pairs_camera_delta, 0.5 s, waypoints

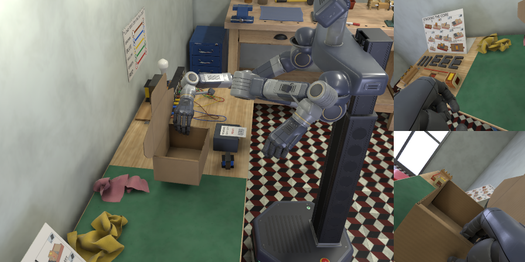R -42 3 1648, -6 98 17, -12 16 -98, 6, tips 16 31 124, 20 53 125, 5 52 125, -13 54 121, -27 59 109. L 240 71 1230, -12 70 70, 79 -35 49, 10, tips 17 -29 107, 18 -65 108, 6 -44 74, -10 -40 66, -21 -39 60. Base. Camera 1089, -1 -82 -57

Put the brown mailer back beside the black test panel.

R: position x=+18 y=-89 z=+171 rotation rx=+0.1 ry=-1.9 rz=-1.3 grip=-6 thumb thumb_x=+0 thumb_y=+18 thumb_z=-6 index index_x=+0 index_y=-9 index_z=-4 middle middle_x=+0 middle_y=-7 middle_z=-4 ring ring_x=+0 ring_y=-1 ring_z=+0 little little_x=+0 little_y=+0 little_z=+0 | L: position x=+0 y=+0 z=+0 rotation rx=-0.1 ry=+0.0 rz=+0.0 grip=+1 thumb thumb_x=+0 thumb_y=+0 thumb_z=+0 index index_x=+0 index_y=+0 index_z=+0 middle middle_x=+0 middle_y=+0 middle_z=+0 ring ring_x=+0 ring_y=+0 ring_z=+0 little little_x=+0 little_y=+0 little_z=+0 | base forward=+0 left=+0 turn_left=+0.0
